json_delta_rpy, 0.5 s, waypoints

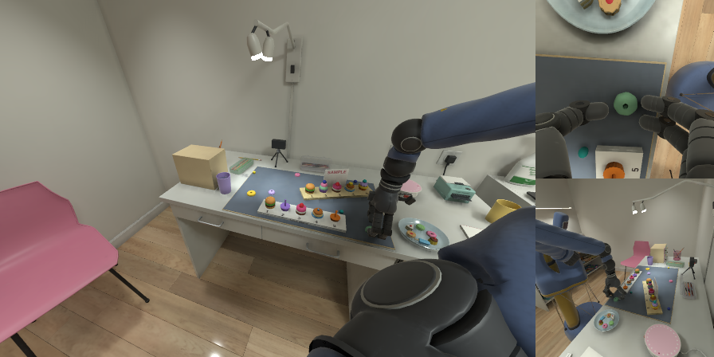R 267 -663 29, 0 0 -100, -57 82 0, 44, tips 0 -34 159, 15 32 161, -15 32 160. Base. Head -37 31. Camera 122 -62 534, 68 -52 -52, -60 -80 0

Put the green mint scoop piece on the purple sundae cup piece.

{"arm": {"position": {"x": 0.9, "y": 0.5, "z": -17.6}, "rotation": {"roll": 0.1, "pitch": -0.1, "yaw": 0.3}, "thumb": {"thumb_x": 0.0, "thumb_y": -0.3, "thumb_z": 0.1}, "index": {"index_x": 0.0, "index_y": 0.2, "index_z": -0.1}, "middle": {"middle_x": 0.0, "middle_y": 0.1, "middle_z": -0.1}}, "head": {"pan": 0.2, "tilt": 0.1}}
